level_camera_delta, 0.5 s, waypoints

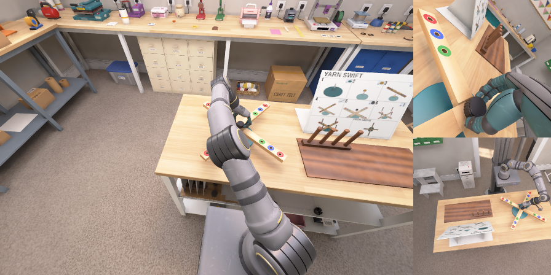R 158 546 507, 0 100 0, 94 0 -35, 33, tips 13 16 104, 20 61 105, 6 61 106. Base. Head 8 52. Camera 643, 0 79 61, 100 0 0

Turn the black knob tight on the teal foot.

R499500500499390500510t501496500i500505500m500507499 B500500500
